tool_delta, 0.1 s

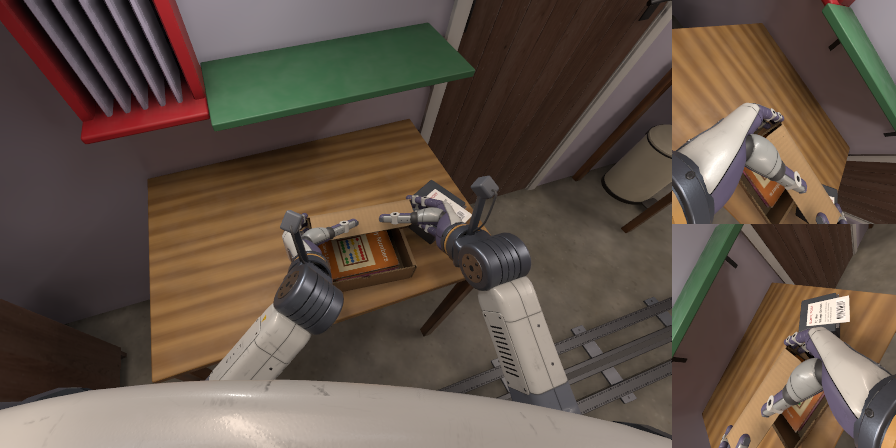R 126 521 375, -81 37 45, 59 44 68, 96, tips 15 -12 123, 21 105 125, 5 107 125, -12 105 122, -28 104 103. L -19 520 344, 54 37 76, 82 -44 -37, 96, tips 15 12 123, 21 -104 125, 5 -108 125, -12 -106 122, -28 -104 102. Base. Head 3 57. Camera 732, 0 84 55, 100 0 0

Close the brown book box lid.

R464493498502496506491t500500500i500499500m498491502r500495501l499501500 L464507495498496494492t500500500i500501500m498510502r499506501l500499500 B500500500
